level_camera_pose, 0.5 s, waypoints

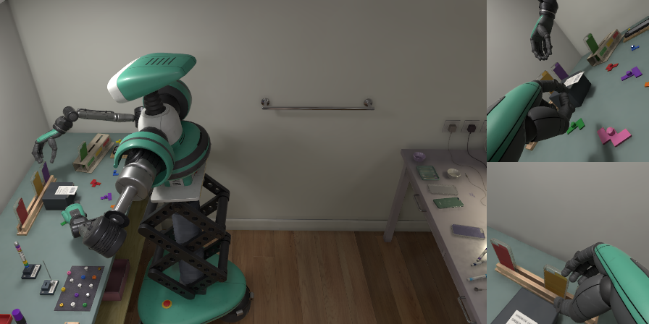R -837 1136 1470, -1 86 -50, -98 -10 -14, 32, tips 15 24 125, 22 71 126, 4 70 125, -12 71 122, -28 73 109. L -652 1248 1235, -26 87 42, 46 50 -73, 0, tips 33 -78 94, 29 -110 121, 5 -40 64, -10 -37 58, -22 -37 54. Base. Camera 1322, 0 61 79, 100 0 0
R291784618499586450402490486032t500500500i500500500m500500500r500500500l500500500 L337812559474587542546550427000t500500500i500500500m500500500r500500500l500500500 B500500500

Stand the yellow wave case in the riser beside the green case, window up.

R281786607499586450402490485029t500501500i499498500m500498500r500498500l500498500 Lt500500501i500501500l500501501
